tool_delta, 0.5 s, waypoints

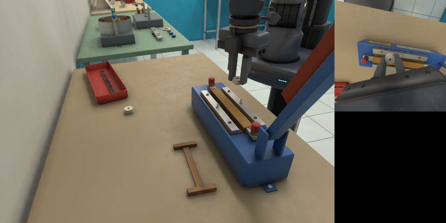R 171 261 558, 0 100 0, 63 0 -77, 25. Base. Camera 399, -3 54 84, 100 5 0

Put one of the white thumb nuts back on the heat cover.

R476533517500499493475 B500500500
